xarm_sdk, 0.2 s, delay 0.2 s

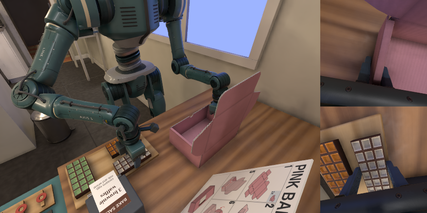R 374 -272 34, -10 -2 -99, 99 -5 -10, 56. L 495 140 22, 30 1 -95, -5 -100 -2, 14. Base. Camera 695 -396 514, -62 51 -60, 65 76 -3
right.set_servo_cartesian([373.7, -271.7, 34.2, -174.2, 1.2, 87.0])
right.set_gripper_position(430)
left.set_servo_cartesian([495.4, 140.3, 22.4, -178.6, -17.4, -3.5])
left.set_gripper_position(109)
base.move(0.0, 0.0, 0.0)

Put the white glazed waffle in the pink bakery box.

right.set_servo_cartesian([377.7, -261.1, 69.7, -174.2, 1.2, 82.3])
right.set_gripper_position(421)
left.set_servo_cartesian([496.4, 139.8, 26.4, -178.6, -17.4, -3.5])
left.set_gripper_position(218)
